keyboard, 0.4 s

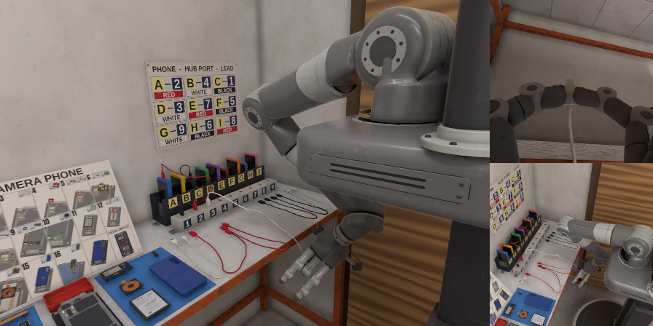R 166 585 831, -51 78 36, -55 3 -83, 6, tips 0 -17 157, 30 115 165, 0 12 159, -30 112 167. Base. Camera 1267, -1 27 96, 100 4 0

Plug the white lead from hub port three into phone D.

> d1 s1 e2 x6 index 0 -10 6 ring 0 -9 5
